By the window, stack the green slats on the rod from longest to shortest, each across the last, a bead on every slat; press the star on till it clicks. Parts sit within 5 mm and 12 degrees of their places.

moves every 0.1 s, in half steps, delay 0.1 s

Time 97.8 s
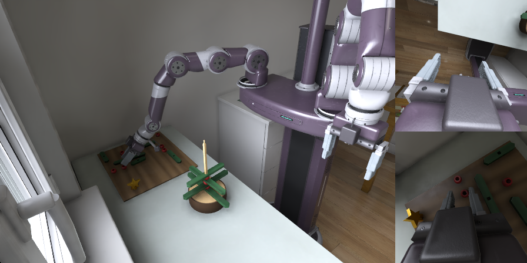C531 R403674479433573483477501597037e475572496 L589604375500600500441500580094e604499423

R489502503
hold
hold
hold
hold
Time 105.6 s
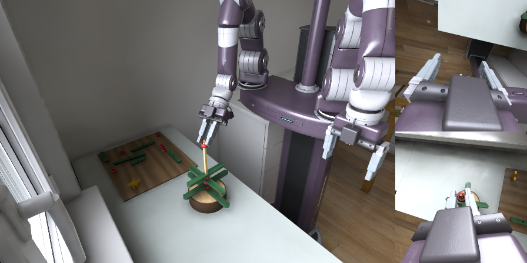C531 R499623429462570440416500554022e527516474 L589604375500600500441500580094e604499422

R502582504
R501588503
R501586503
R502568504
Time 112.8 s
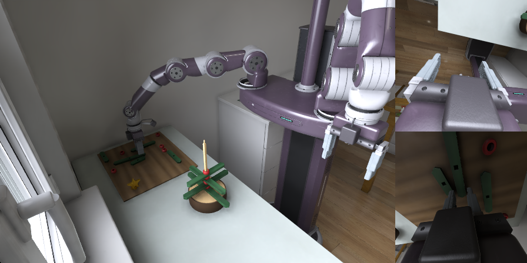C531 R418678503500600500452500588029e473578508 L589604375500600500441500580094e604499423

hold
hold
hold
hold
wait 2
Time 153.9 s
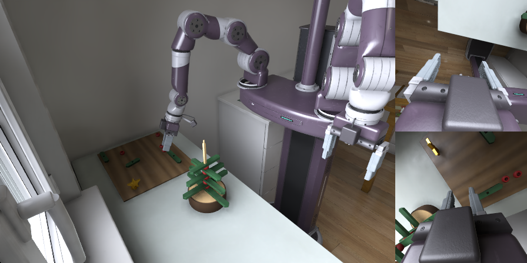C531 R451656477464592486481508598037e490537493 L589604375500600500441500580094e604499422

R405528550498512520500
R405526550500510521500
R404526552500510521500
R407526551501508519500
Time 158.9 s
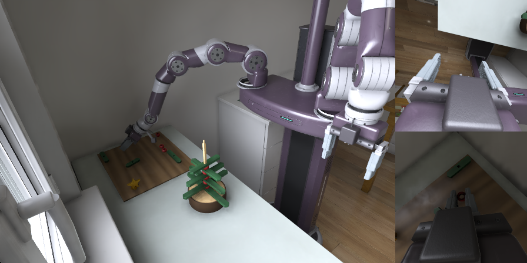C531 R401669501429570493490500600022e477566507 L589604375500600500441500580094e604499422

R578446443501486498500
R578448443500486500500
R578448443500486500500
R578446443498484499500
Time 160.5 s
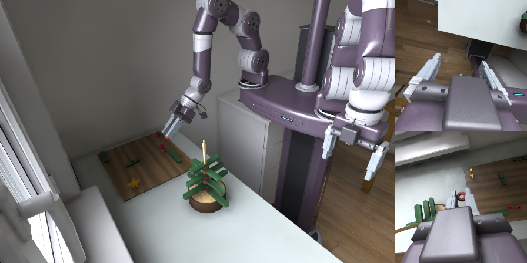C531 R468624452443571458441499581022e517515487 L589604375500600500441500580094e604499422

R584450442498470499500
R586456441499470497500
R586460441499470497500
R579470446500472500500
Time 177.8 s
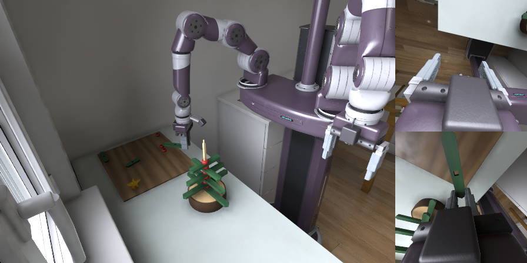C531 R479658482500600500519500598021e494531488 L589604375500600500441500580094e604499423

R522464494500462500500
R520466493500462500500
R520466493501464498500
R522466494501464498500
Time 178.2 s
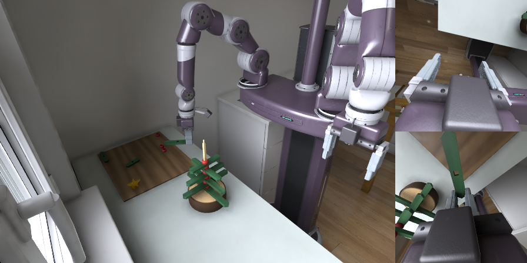C531 R483650480499600500490500600021e500524488 L589604375500600500441500580094e604499423

R520466493500462500500
R520466493500462500500
R522466494500462500500
R522466494500464500500
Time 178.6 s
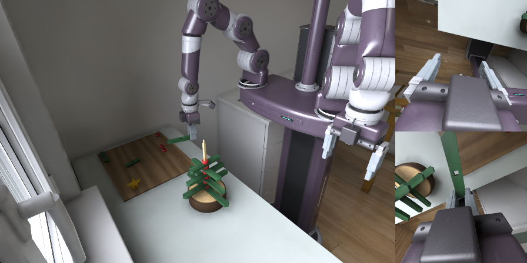C531 R488643478500600500463500593021e507518488 L589604375500600500441500580094e604499423

R519466495500464500500
R520466493501462498500
R520468493501462498500
R520468493500464500500
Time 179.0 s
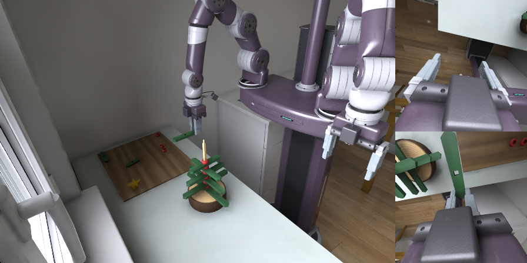C531 R492636476500600500438500578021e513512490 L589604375500600500441500580094e604499423

R518468492500462500500
R518468492500462500500
R518468492500462500500
R520470493501464498500
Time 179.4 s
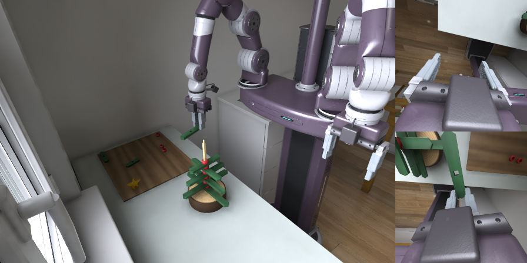C531 R496629474499600500418499558021e520507491 L589604375500600500441500580094e604499423

R518472492501464498500
R515472490498462499500
R515474490498462499500
R518474489500464500500
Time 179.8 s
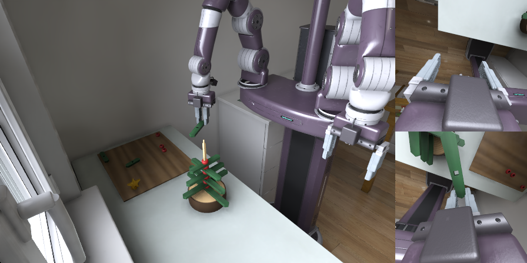C531 R499622472500600500404500529021e526504493 L589604375500600500441500580094e604499423

R518474489500462500500
R516476488500462500500
R513478485500464500500
R513480485500464500500
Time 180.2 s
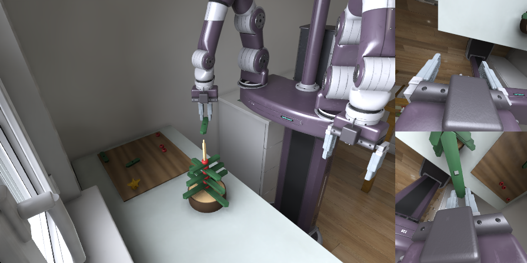C531 R502618469500600500400500505021e531501495 L589604375500600500441500580094e604499423

R512482484500462500500
R512484484500462500500
R511486481498462499500
R508488477498462499500
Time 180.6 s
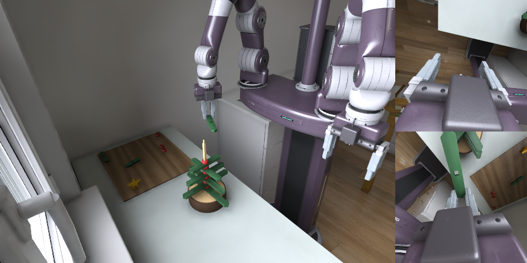C531 R505614465500600500404500472021e534500495 L589604375500600500441500580094e604499423

R506494473500464500500
R505498471500464500500
R503502470500464500500
R502502471500468500500
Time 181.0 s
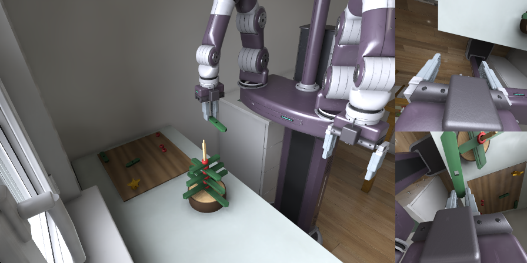C531 R506613459500600500413500450021e534501492 L589604375500600500441500580094e604499423

R502502476498472499500
R502500485498480499500
R502500492500488500500
R502498497
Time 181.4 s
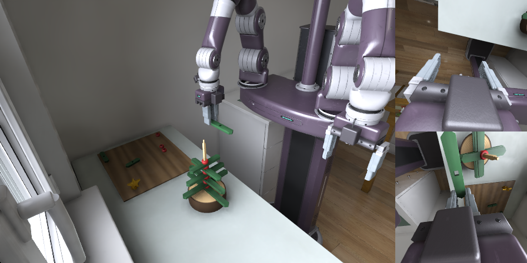C531 R506614454500600500424500435021e533502489 L589604375500600500441500580094e604499423

hold
hold
R499500502
hold
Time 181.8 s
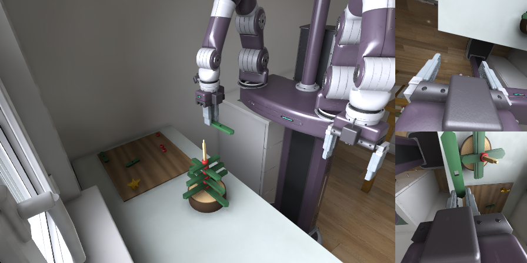C531 R506614454500600500425500434021e533503489 L589604375500600500441500580094e604499423

hold
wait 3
R502498505
hold
hold
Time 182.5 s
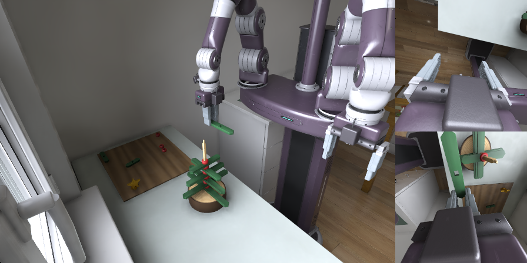C531 R506614454500600500425500434021e533502489 L589604375500600500441500580094e604499423

hold
R485500487
R467500472
R454500460
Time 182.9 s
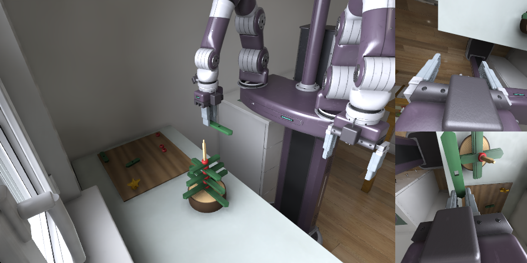C531 R503614451500600501425501434021e531504487 L589604375500600500441500580094e604499423

R446500453497502501500
R450502458
R463504468
R477506480
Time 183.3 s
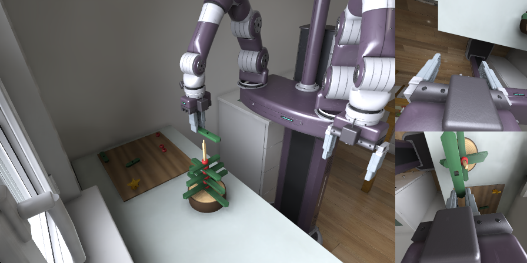C531 R493615442501600500424501435021e524509481 L589604375500600500441500580094e604499423

R489508491
R497512498
R501514503
hold
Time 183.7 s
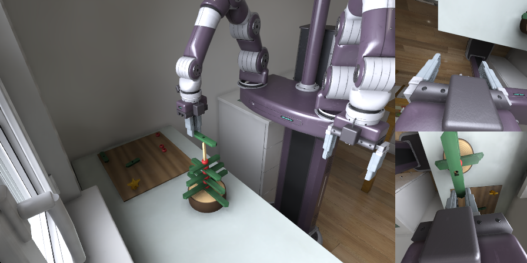C531 R491617441500600500424500435021e523511479 L589604375500600500441500580094e604499423

R501502503
hold
hold
R501504503
R501510503
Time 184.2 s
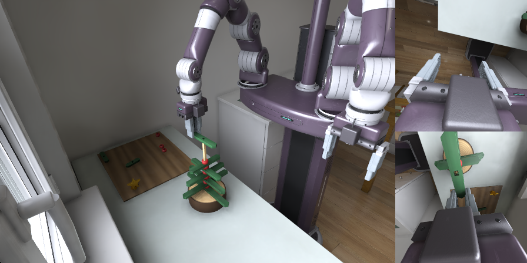C531 R491618441500600500424500435021e522511478 L589604375500600500441500580094e604499423

R501518503
R501526503
R501532503
R501538503
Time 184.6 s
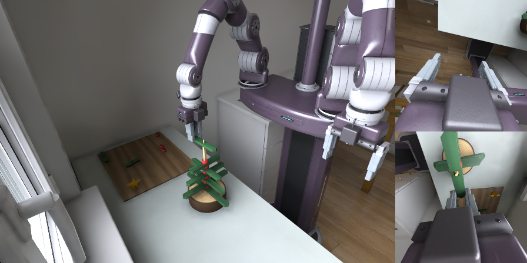C531 R491624441500600500424500435021e520514476 L589604375500600500441500580094e604499423

R501548503
R501556503
R501546503
R501532503
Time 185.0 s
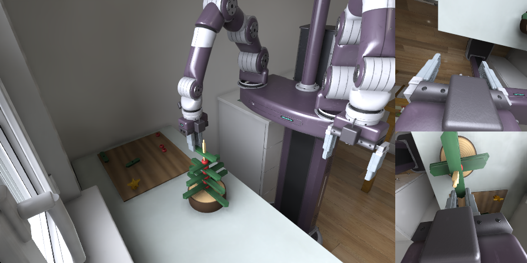C531 R491635440500600500424500435021e517520471 L589604375500600500441500580094e604499423

R502520504
R501510503500500500512
hold
hold
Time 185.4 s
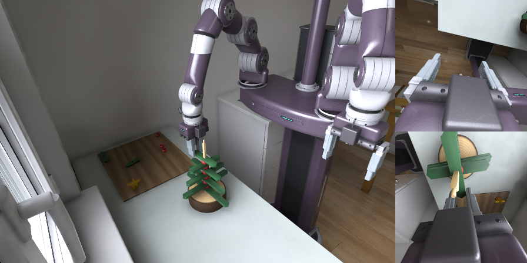C531 R491638441501600500424500435033e516522470 L589604375500600500441500580094e604499423

hold
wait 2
R496486507
R491474516499502502500
R478486536
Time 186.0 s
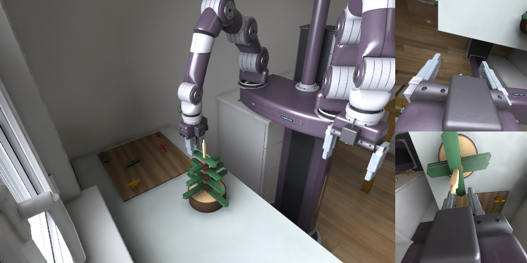C531 R490635442500600500424500435033e516520472 L589604375500600500441500580094e604499423

R467508555500504500504
R455530571500508500500
R449546582502510501500
R450554584502510501500
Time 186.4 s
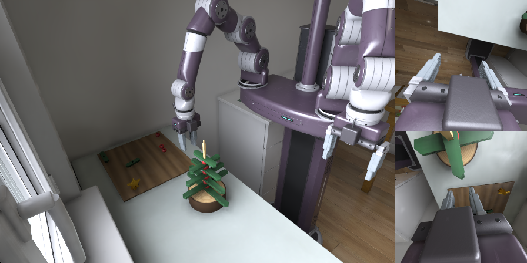C531 R481641456500600500421500439037e508523478 L589604375500600500441500580094e604499423

R450554584502510501500
R449554586502510501500
R447554585501510503500
R448554583501510503500
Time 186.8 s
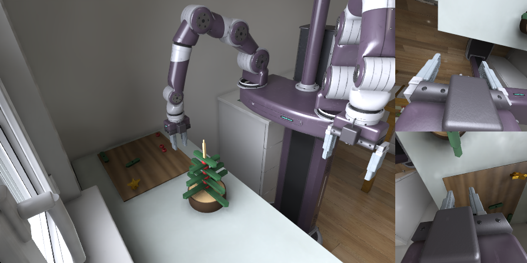C531 R469654476501600500416500446037e495531486 L589604375500600500441500580094e604499423

R448554583501510503500
R449554586502508501500
R450554584502508501500
R450554584501508503500
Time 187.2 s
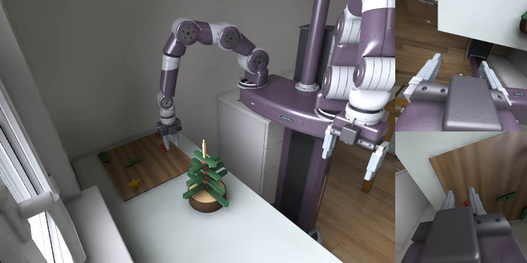C531 R459665491501600500413501451037e484543498 L589604375500600500441500580094e604499423

R449552582501506503500
R456544574501506503500
R463536562
R473524544502502501500
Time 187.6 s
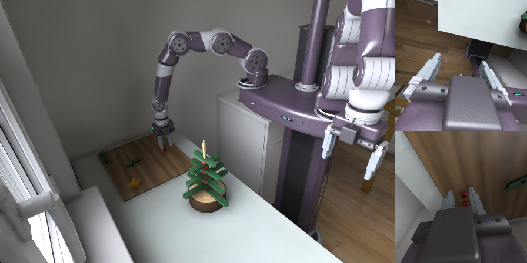C531 R449675507500600499411500454037e478554509 L589604375500600500441500580094e604499423

R484514528502502501500
R493506512
hold
R502498501
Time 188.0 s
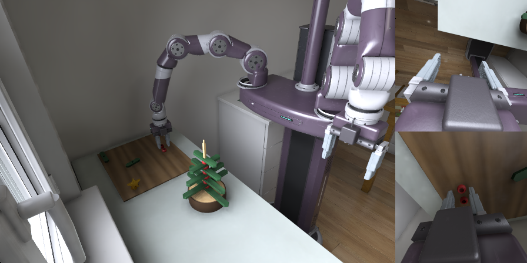C531 R447677511500600500411500455037e477557512 L589604375500600500441500580094e604499423

hold
hold
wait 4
R502498497
hold
